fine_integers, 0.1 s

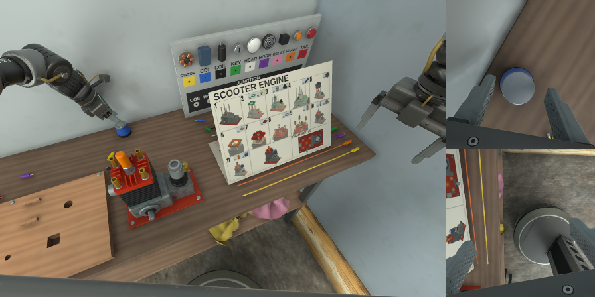R 429 -341 266, 0 0 -100, -76 -65 0, 110. L 673 433 58, 23 -25 -94, -73 -69 0, 59. Base. Camera 125 3 607, 61 3 -79, 5 -100 0
42852,-34111,26584,28540,-13081,-7,11000,67311,43257,5774,27235,-11708,4792,5874,0,0,0

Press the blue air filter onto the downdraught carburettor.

42827,-34089,26603,28546,-13083,18,11000,67164,43471,3777,27234,-11715,4783,5874,2,0,0
